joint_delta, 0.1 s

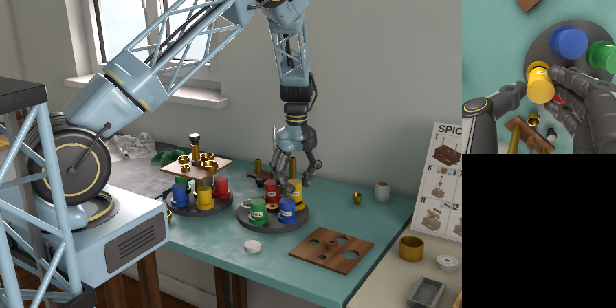R joints 26 51 32 96 -36 44 -117, 758 -44 100, -2 2 -100, -76 65 2, 38, tips 0 -30 176, 30 21 176, 0 32 179, -30 21 177. Torso joints 568. Camera -401 -733 713, 73 58 -36, 61 -79 -5

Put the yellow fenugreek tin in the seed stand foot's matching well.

R498506496499496494502485t500506498i500501500m500488497r500501500
